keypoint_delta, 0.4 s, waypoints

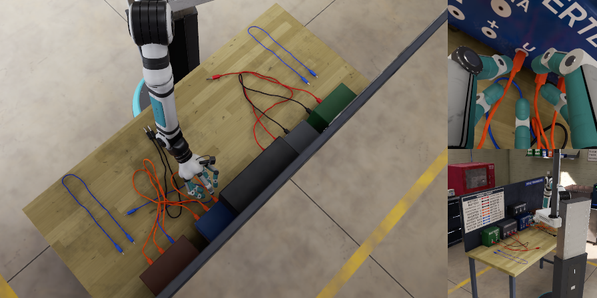R -12 1259 255, 50 64 -58, -85 24 -48, 45, tips 0 -30 146, 28 -9 146, 18 24 146, -18 25 147, -28 -10 146. Base. Camera 1351, 4 95 31, 100 -4 0

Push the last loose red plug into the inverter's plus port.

R496492504505500502497502497t500500500i501500500m500500500r500500499l500500500 B500500500
